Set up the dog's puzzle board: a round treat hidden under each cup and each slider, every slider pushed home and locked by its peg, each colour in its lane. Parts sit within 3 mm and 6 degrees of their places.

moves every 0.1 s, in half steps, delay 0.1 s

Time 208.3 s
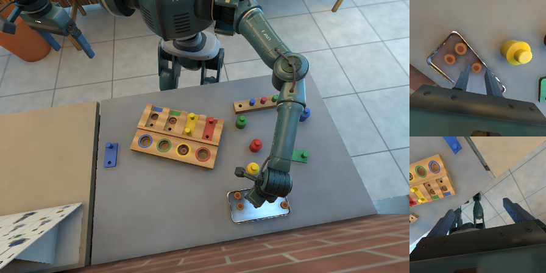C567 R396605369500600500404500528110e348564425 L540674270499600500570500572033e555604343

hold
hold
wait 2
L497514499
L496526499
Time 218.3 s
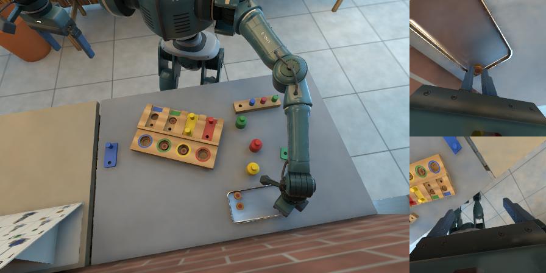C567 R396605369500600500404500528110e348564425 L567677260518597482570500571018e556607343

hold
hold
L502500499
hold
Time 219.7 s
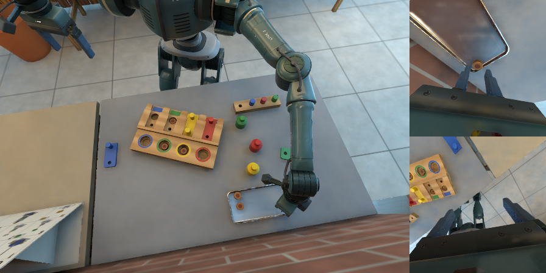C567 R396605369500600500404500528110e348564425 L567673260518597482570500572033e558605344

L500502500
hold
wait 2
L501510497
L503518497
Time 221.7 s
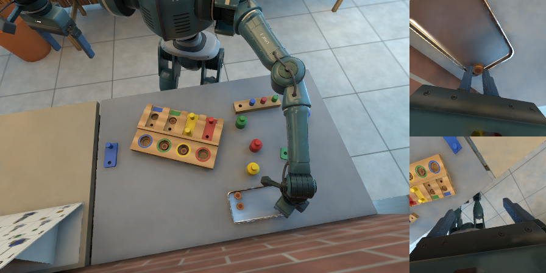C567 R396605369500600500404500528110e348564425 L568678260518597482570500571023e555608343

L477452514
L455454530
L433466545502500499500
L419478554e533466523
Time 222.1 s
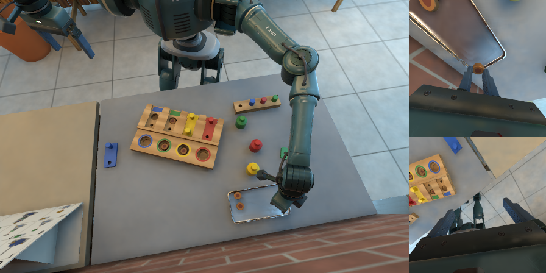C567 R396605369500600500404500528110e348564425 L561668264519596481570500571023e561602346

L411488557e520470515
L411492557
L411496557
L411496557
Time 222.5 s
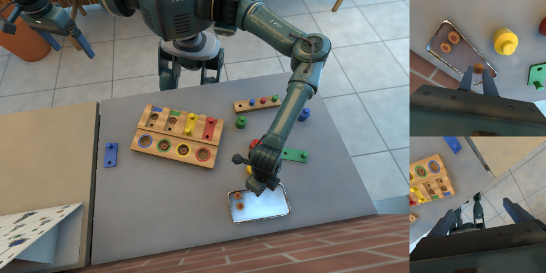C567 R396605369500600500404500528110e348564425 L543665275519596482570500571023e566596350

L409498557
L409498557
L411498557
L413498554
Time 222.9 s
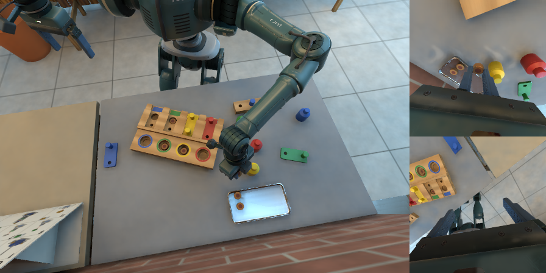C567 R396605369500600500404500528110e348564425 L524665287519596481570500571023e565594349

L411500555502500499500e464488480
L413504556e459490478
L417508555e457492478
L423512548
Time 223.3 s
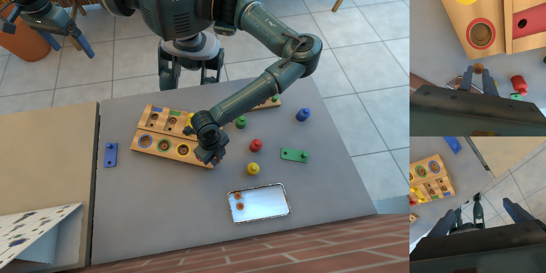C567 R396605369500600500404500528110e348564425 L505665298519596482570500571023e558592345

L442520536
L465522522
L484518509
L497510503
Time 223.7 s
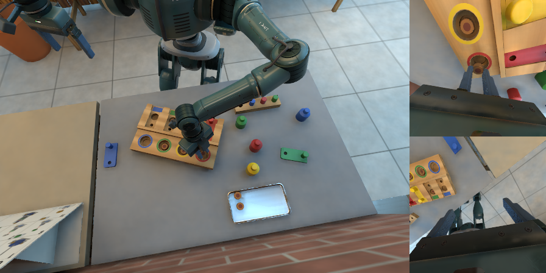C567 R396605369500600500404500528110e348564425 L494669305519596482570500571023e550592341

L500504500
hold
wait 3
L503506501
L503512501
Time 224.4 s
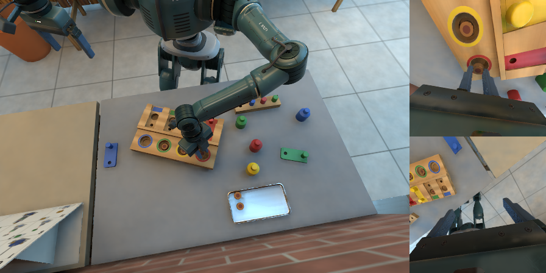C567 R396605369500600500404500528110e348564425 L494670305519597482570500571023e550593341

L501516502
L500512500
L500508500
L500504500500500500510
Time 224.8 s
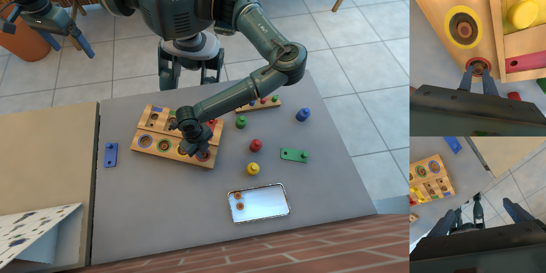C567 R396605369500600500404500528110e348564425 L494672305519596482570500571023e550594341

hold
hold
hold
hold
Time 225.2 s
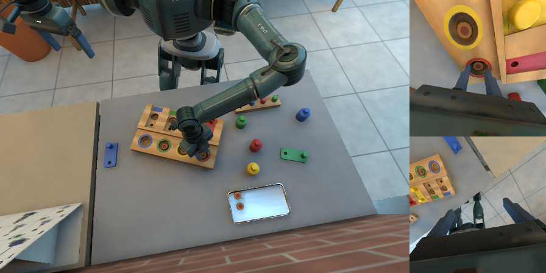C567 R396605369500600500404500528110e348564425 L494673305519596482570500571033e550594341

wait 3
L504484494
L513470483
L530474458
L548490434
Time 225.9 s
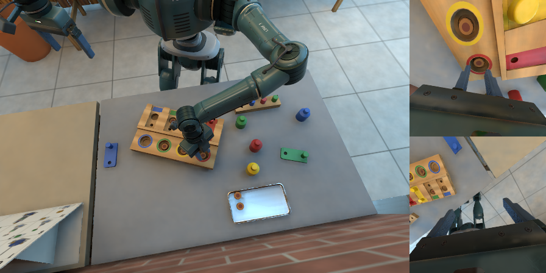C567 R396605369500600500404500528110e348564425 L495670304519596482570500571033e551593341

L556502420
L559504417
L560504419
L560506419
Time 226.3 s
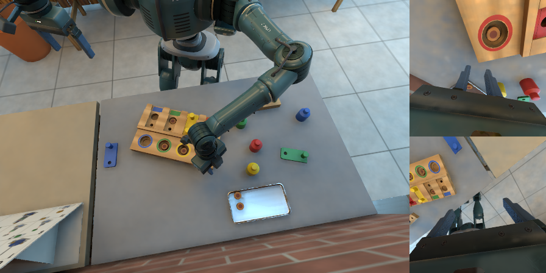C567 R396605369500600500404500528110e348564425 L507669288519597482570500572033e553595342

L557508418498500501500
L556508420
L557508422
L550510429
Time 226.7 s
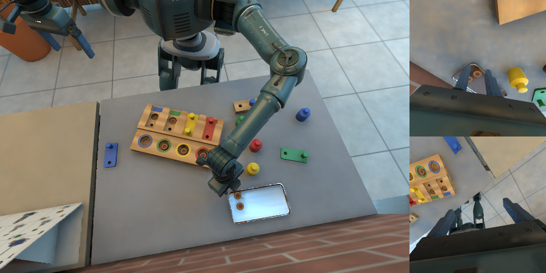C567 R396605369500600500404500528110e348564425 L519670272519597482570500572033e551598341

L539512445
L524514463
L511510482
L503506495
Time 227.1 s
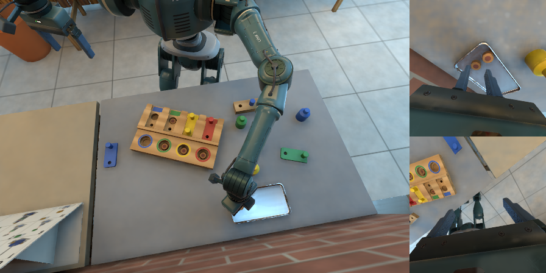C567 R396605369500600500404500528110e348564425 L528673260519597483570499572033e544603338

L500504500
L500504500
hold
hold
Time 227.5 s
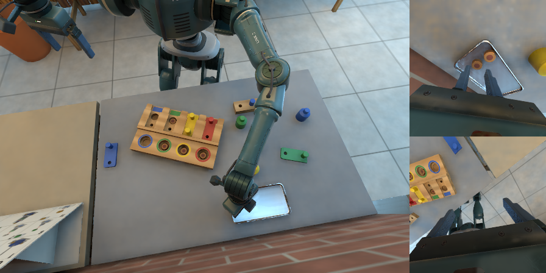C567 R396605369500600500404500528110e348564425 L528674260519597482570500572033e543604338

hold
L497510499
L497520497
L497524497
L499518496
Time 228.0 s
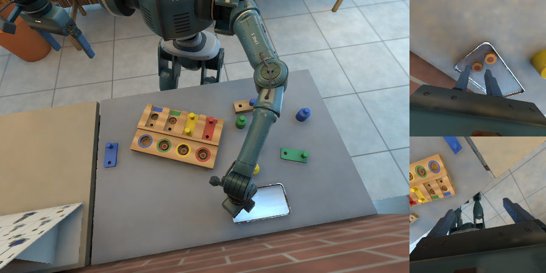C567 R396605369500600500404500528110e348564425 L528676259519597482570500572033e542605338

L499512498500498500500
L500506500500496500485
L500502500500498500500
L500500500500502500500
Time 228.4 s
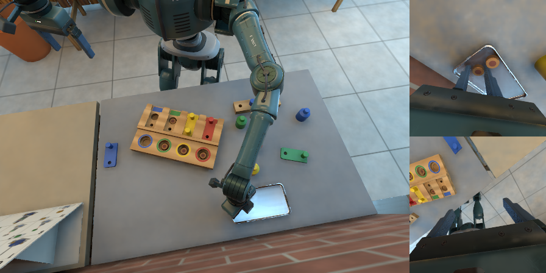C567 R396605369500600500404500528110e348564425 L528679259519597482569500572032e540607338

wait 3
L500500500500500500494
hold
hold
L500478500
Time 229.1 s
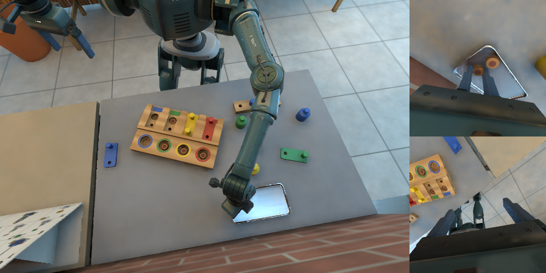C567 R396605369500600500404500528110e348564425 L528679259519597482570500572023e540607338

L495460504
L471456522
L440470543e516462505
L420482556
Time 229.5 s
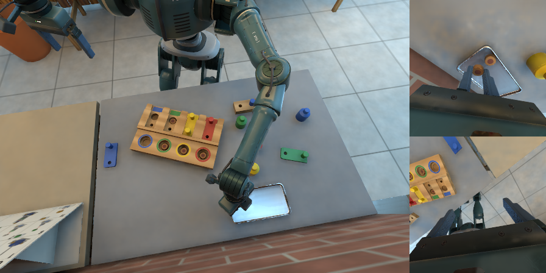C567 R396605369500600500404500528110e348564425 L524672262519597482570500572023e543603338

L409488562
L406492565
L404492567
L404494565
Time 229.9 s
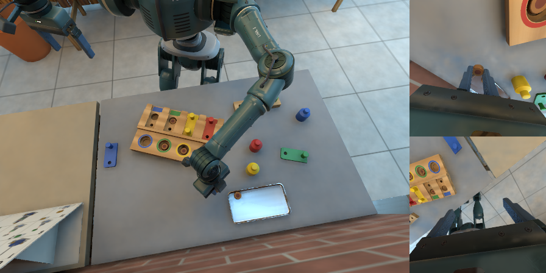C567 R396605369500600500404500528110e348564425 L504669275519596482570500572023e543597338

L404494565
L404494565
L406494565
L406494565502500499500e441486494
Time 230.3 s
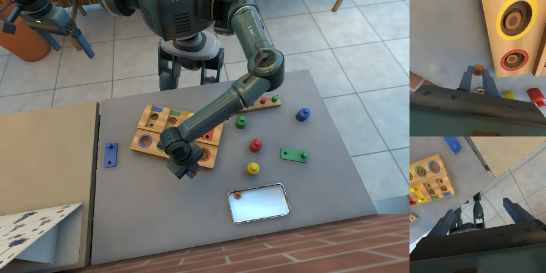C567 R396605369500600500404500528110e348564425 L484668288519596481570500572023e536595337

L406494565
L406494565
L404494565
L406496565
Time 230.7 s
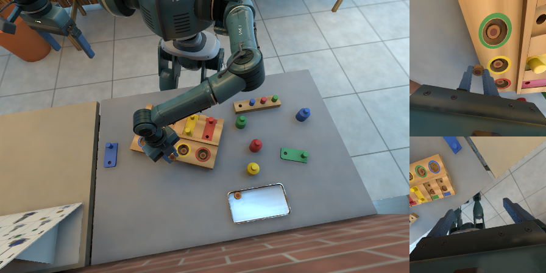C567 R396605369500600500404500528110e348564425 L464667302519596482570500572023e523593336

L405498563
L407504562
L414510560
L435516545
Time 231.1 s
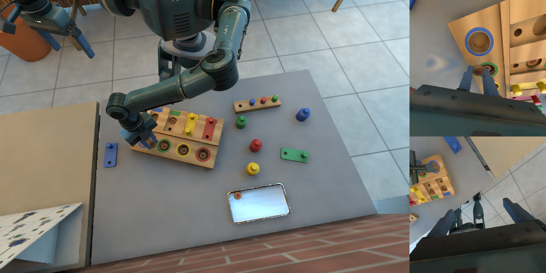C567 R396605369500600500404500528110e348564425 L444667315519596482569500572023e506594338

L459522528
L480518511
L494510502
L500504500
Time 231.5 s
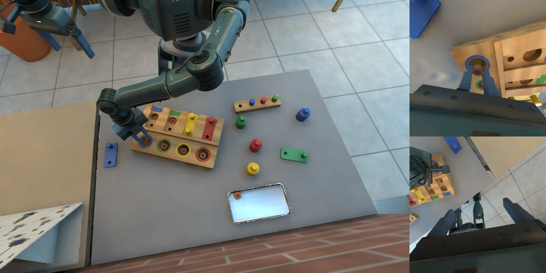C567 R396605369500600500404500528110e348564425 L436670320519596482570500572023e497597340

hold
L500502500
hold
hold
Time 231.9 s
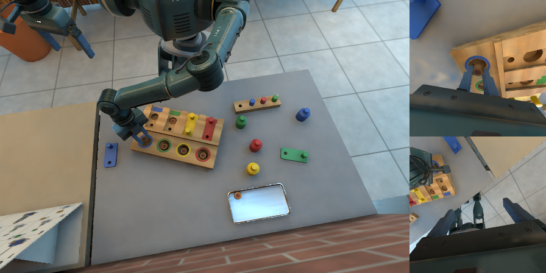C567 R396605369500600500404500528110e348564425 L436671320519597482570500572023e497597340

hold
L499506498
L497514497
hold
L499504498500500500510
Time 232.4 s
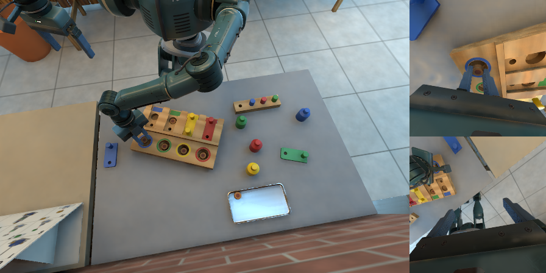C567 R396605369500600500404500528110e348564425 L436673320519597482570500572023e497598340

hold
hold
hold
hold
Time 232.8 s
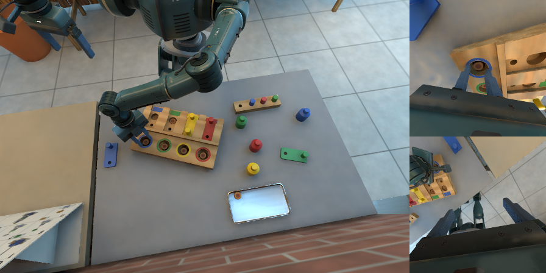C567 R396605369500600500404500528110e348564425 L436673319519597482570500572033e496598340

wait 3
L516484491503500501500
L537470479
L565474462504500505500
L585488451506500506500
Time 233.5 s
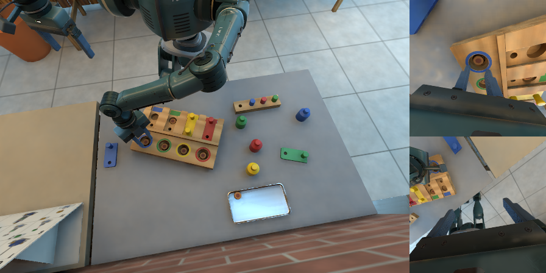C567 R396605369500600500404500528110e348564425 L439670317518597483570500572033e501596339

L597496443506500506500
L599498442506500504500
L597500443506500504500e584492500
L597500443506500504500e579496503
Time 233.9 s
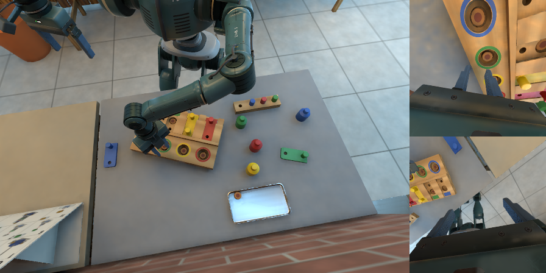C567 R396605369500600500404500528110e348564425 L459668306514598487570500572033e520595336

L597500443504500507500
L596502445504500507500
L597502443506500506500
L596500441506500504500
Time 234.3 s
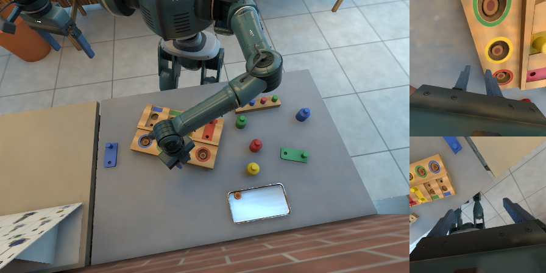C567 R396605369500600500404500528110e348564425 L479668295509599491570500572033e537596337

L596500441506500504500
L597502443504500505500
L597504443504500507500
L594504441504500507500
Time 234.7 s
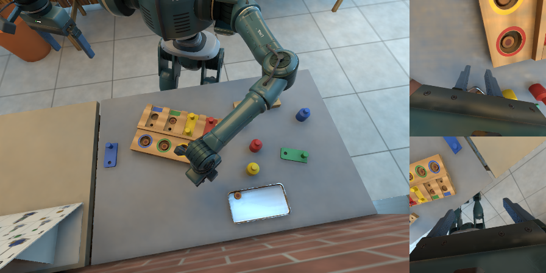C567 R396605369500600500404500528110e348564425 L500668283505600495570500572033e547598339

L595508443506500504500
L588516448505500503500
L565522462503500503500
L539526477
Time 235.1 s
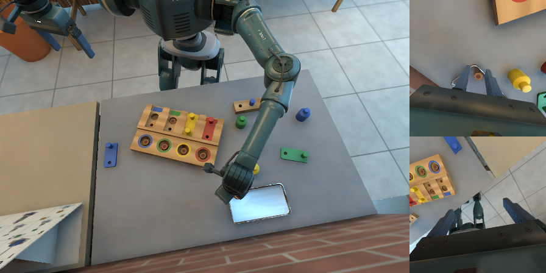C567 R396605369500600500404500528110e348564425 L520670271501600500570499572033e548603340

L517520488
L504510494
L499504498
hold
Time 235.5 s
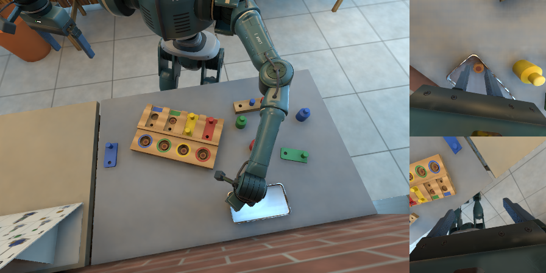C567 R396605369500600500404500528110e348564425 L526674268500600500570500572033e545606339

hold
hold
hold
L501514502
L503524503
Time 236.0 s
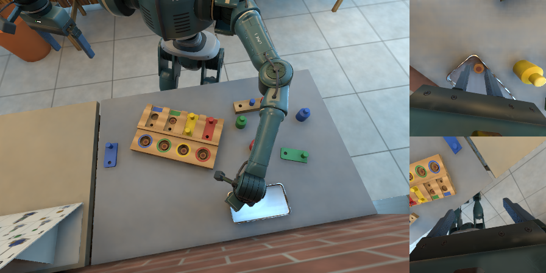C567 R396605369500600500404500528110e348564425 L525675268500600500570500572033e545606339

L503522503500498500500
L501510502500498500485
hold
L500500500500502500500
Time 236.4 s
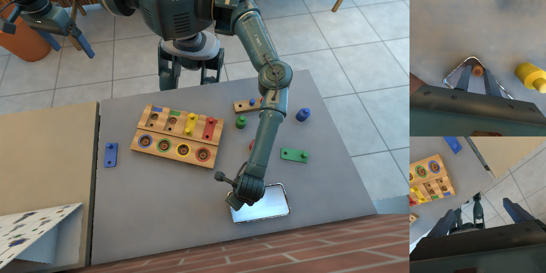C567 R396605369500600500404500528110e348564425 L526678269500600500569500572026e545608339

hold
hold
L500500500500500500494
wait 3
L500480500
L497460503
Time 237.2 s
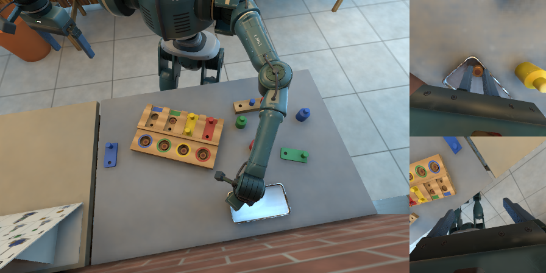C567 R396605369500600500404500528110e348564425 L526678269500600500570500572023e545608339

L480454521500498500500
Re500502500 L457460542500496500500e533464512
L438470561502494499500e532464515
L429476572503494501500
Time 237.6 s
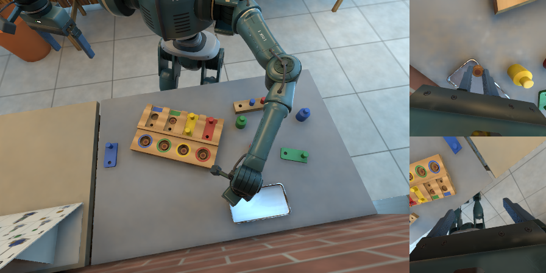C567 R396605369500600500404500528110e348564425 L521670273501600499569500573023e550602341

L424482576503494501500
L422482576503492501500
L422484576502492499500
L422482576500494500500
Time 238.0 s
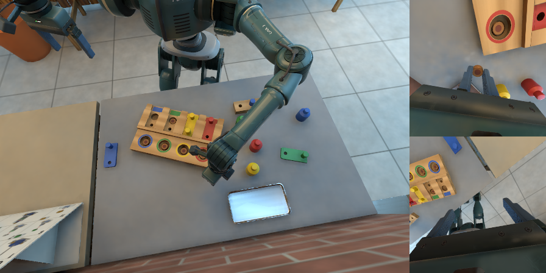C567 R396605369500600500404500528110e348564425 L505666288500600500565500576023e554597343

L422482576501494502500
L422482576503492501500
L424484576502492499500e469482489
L422484576502494499500e463476489
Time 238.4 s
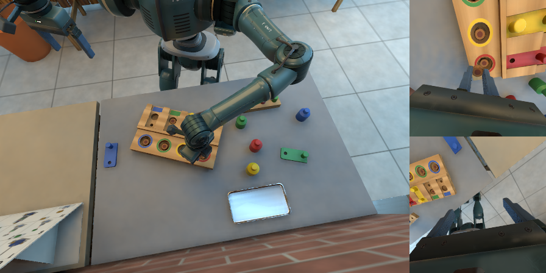C567 R396605369500600500404500528110e348564425 L489662303500600500561500579023e552594342

L421482574502494499500e458478488
L423482574502492499500
L423482574500492500500
L424484576500494500500
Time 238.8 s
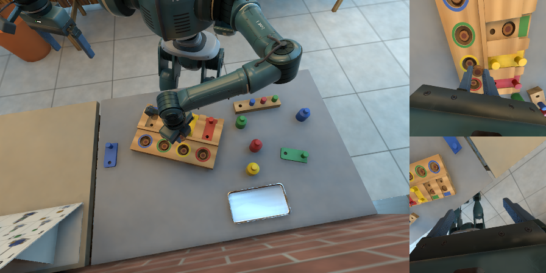C567 R396605369500600500404500528110e348564425 L472658319501600500557500582023e543590339

L423484574501494502500
L423484574501494502500
L423492574500492500500
L427504573502494499500
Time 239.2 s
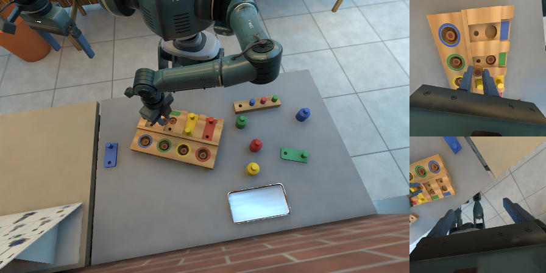C567 R396605369500600500404500528110e348564425 L456655335500600500553500585023e530587337

L441536557502494499500
L460564538e447524499
L479568520
L492552507
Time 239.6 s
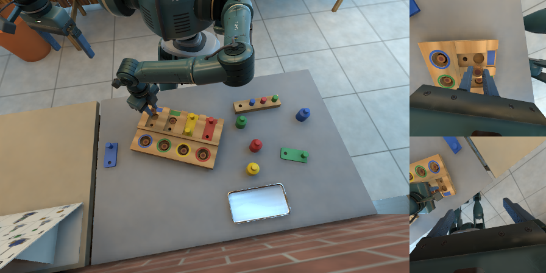C567 R396605369500600500404500528110e348564425 L443662347501600500549499587023e515590337

L498530501
L500514500
hold
hold
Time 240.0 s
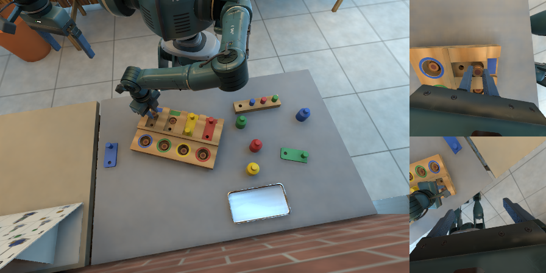C567 R396605369500600500404500528110e348564425 L442669348500600500549500587023e513593337

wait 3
L499508498
L497516499
L497520499
L497518499
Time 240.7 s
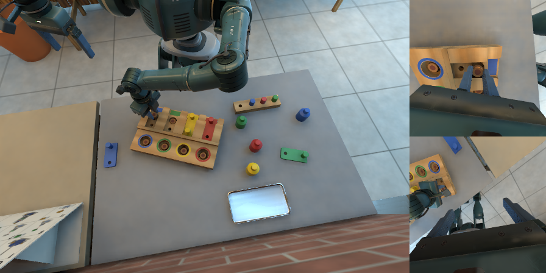C567 R396605369500600500404500528110e348564425 L442671347500600500549499587023e513594336

L500512500
L500506500500500500510
hold
hold
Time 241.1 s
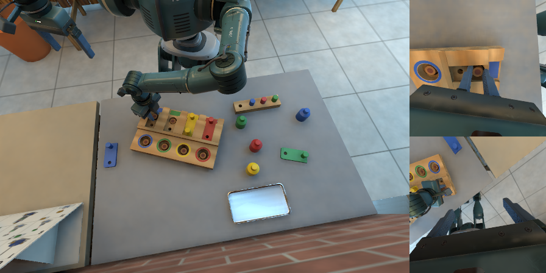C567 R396605369500600500404500528110e348564425 L442673347500600500549500587028e512596336

hold
hold
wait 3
L506472498
L516446497
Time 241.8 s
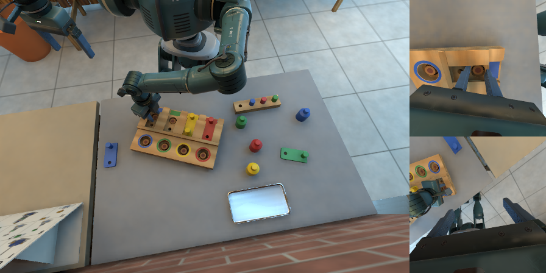C567 R396605369500600500404500528110e348564425 L442673347500600500549499587033e512596336

L542434488498506501500
L575444477500510500505
L597460470500514500500
L606478469500514500500
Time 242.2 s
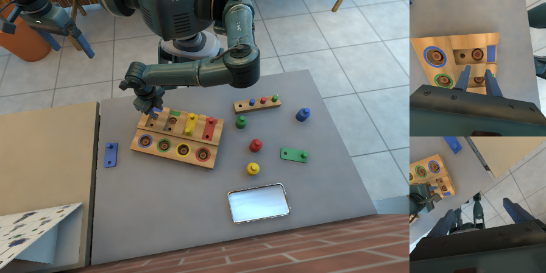C567 R396605369500600500404500528110e348564425 L448663346500600500552500586033e523589337

L608492471500516500500e608494521
L608498471500516500500e609498529
L608500469500516500500e607506536
L607502467500514500500e600512543
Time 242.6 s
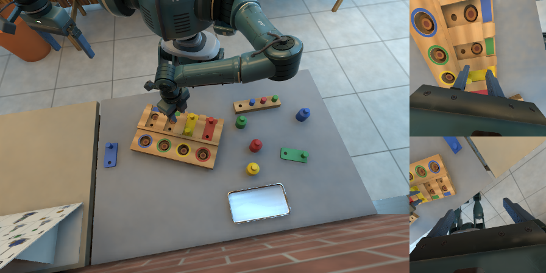C567 R396605369500600500404500528110e348564425 L473659339499600500562501579038e547588341

L610502468501514497500e596514548
L608502469499516498500e590514555
L608502469500516500500
L607502467500514500500
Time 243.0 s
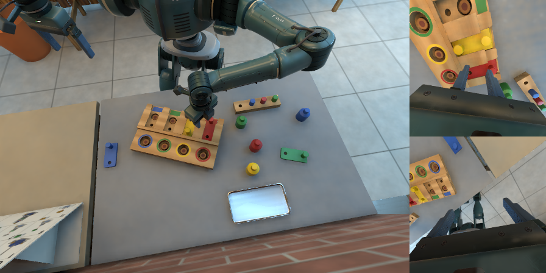C567 R396605369500600500404500528110e348564425 L496659332500600500570500571038e568591351

L609500466499514498500
L608500469499516498500
L608500469500516500500
L607502467499516498500
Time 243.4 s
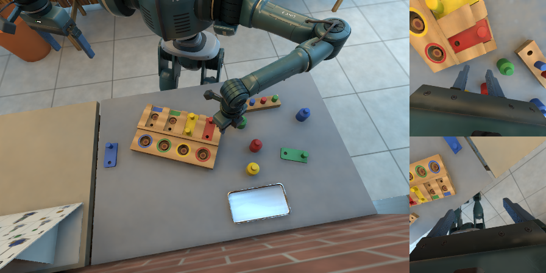C567 R396605369500600500404500528110e348564425 L519659326500600500577500563038e583596365

L607502467499516498500
L607502467499516498500
L609502466498514501500
L609502466498514501500
